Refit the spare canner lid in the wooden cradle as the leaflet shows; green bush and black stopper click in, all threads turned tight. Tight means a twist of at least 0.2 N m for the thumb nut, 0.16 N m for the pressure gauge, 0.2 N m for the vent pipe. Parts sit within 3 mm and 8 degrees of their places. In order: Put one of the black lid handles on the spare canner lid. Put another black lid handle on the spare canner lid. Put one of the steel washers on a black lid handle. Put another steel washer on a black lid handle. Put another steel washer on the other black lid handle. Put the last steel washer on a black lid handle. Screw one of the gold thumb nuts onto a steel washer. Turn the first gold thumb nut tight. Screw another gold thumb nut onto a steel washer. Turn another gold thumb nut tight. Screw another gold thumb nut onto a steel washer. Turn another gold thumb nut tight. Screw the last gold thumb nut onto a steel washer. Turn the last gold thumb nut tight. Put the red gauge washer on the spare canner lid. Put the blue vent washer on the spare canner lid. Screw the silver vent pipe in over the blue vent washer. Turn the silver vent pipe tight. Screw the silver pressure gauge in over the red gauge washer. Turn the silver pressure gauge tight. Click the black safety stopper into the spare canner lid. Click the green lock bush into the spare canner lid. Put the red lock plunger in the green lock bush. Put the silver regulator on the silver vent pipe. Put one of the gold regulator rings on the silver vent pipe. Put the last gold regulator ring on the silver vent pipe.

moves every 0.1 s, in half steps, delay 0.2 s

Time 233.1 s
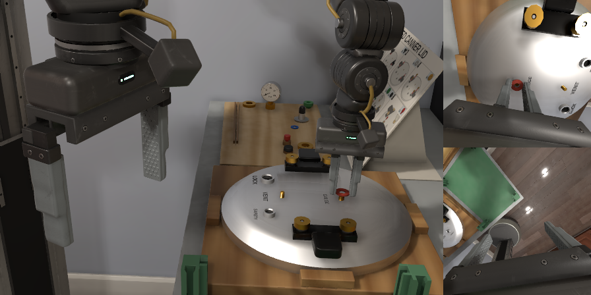C526 R475563345500600500449500414110e422472326 L553622453500600500401500516023e541515500

L499502498
L500506500
L500508500
L500508500
L500510500
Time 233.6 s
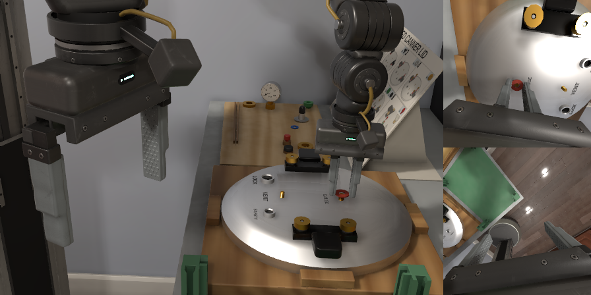C526 R475563345500600500449500414110e422472326 L553623453500600500401500517023e541516500

L500510500
L500510500
L500508500
L500508500
hold
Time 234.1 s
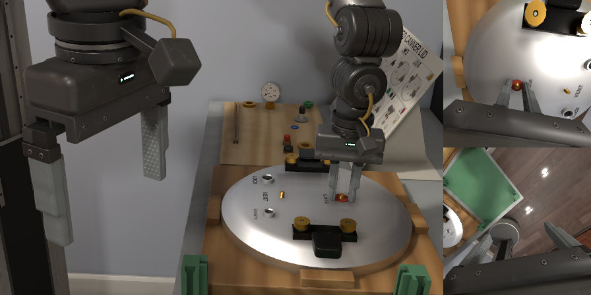C526 R475563345500600500449500414110e422472326 L553625453500600500401500516023e540517499

hold
L500502500500500500512
hold
hold
hold
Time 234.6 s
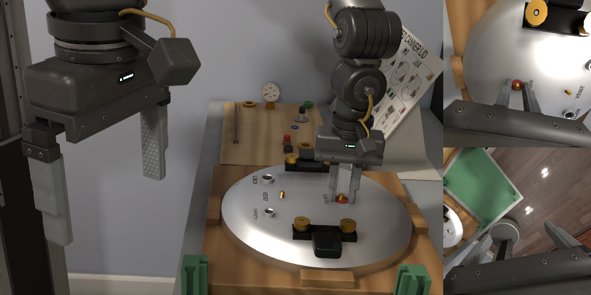C526 R475563345500600500449500414110e422472326 L553625452500600500401500516035e540518499

L498500501
L498488501
L499474503
L502458508
L500450519500500500497
L497458546500498500500
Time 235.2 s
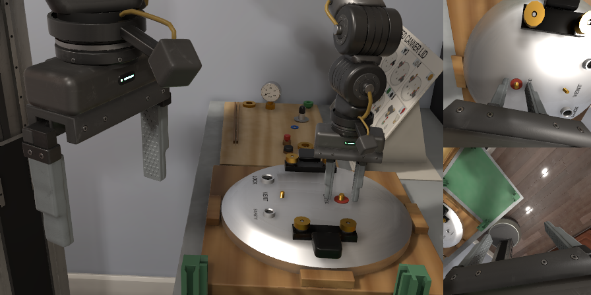C526 R475563345500600500449500414110e422472326 L553622453500600500401500516035e542515501

L497474579
L497490614501498502500
L497496633501498502500
L494500644501496502500
L491500643
